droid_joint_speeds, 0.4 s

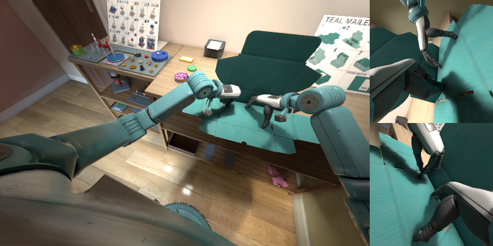R joints 62 25 -41 90 49 -74 0, 620 -114 815, 3 2 -100, 77 64 3, 96, tips 15 -13 122, 21 106 124, 4 105 125. L joints 55 14 -41 95 31 -58 -16, 638 13 835, 47 -6 -88, -49 81 -31, 0, tips 17 -38 124, 19 -51 125, 4 -52 125. Torso joints 188. Base. Camera 185 30 1230, 54 23 -81, 40 -92 0

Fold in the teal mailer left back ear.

[0.00, 0.00, 0.00, 0.00, 0.00, 0.00, 0.00, 0.08, 0.000, 0.000, 0.000, 0.000, 0.000, 0.000, 0.003, 0.010, 0.003, 0.00, -0.01, 0.00, -0.02, -0.01, 0.00, 0.02, 0.99, -0.010, 0.005, 0.004, 0.000, 0.000, 0.000, 0.000, 0.000, 0.000, 0.000, 0.000, 0.000, 0.000]
